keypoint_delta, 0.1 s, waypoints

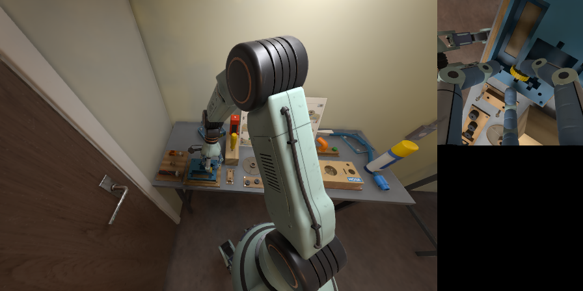R -43 620 360, -7 94 -34, 15 35 92, 36, tips 0 -23 146, 20 12 147, -28 17 148. Base. Camera 690, 0 78 63, 100 0 0

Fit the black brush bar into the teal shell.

R479490500499495486505505514t500490501i509505500m498500499 B500500500
